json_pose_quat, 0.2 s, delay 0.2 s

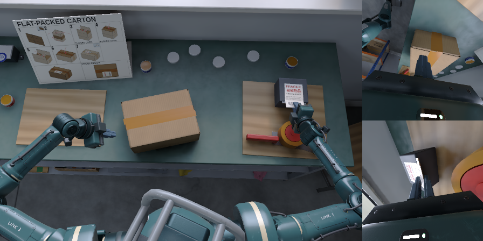R 499 -549 97, 76 -14 -63, -62 12 -77, 9. L 439 186 191, 4 -49 -87, 100 9 -1, 0. Base. Camera 123 -33 1265, 30 -4 -95, -12 -99 0
{"right": {"position": [0.499, -0.549, 0.097], "rotation": [0.274, -0.577, 0.696, -0.328], "gripper": 0.009}, "left": {"position": [0.439, 0.186, 0.191], "rotation": [0.185, 0.653, 0.714, -0.172], "gripper": 0.000}, "base": [0.000, 0.000, 0.000]}

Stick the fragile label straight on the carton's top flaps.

{"right": {"position": [0.497, -0.549, 0.095], "rotation": [0.274, -0.577, 0.696, -0.329], "gripper": 0.000}, "left": {"position": [0.440, 0.186, 0.190], "rotation": [0.184, 0.652, 0.715, -0.173]}, "base": [0.000, 0.000, 0.001]}
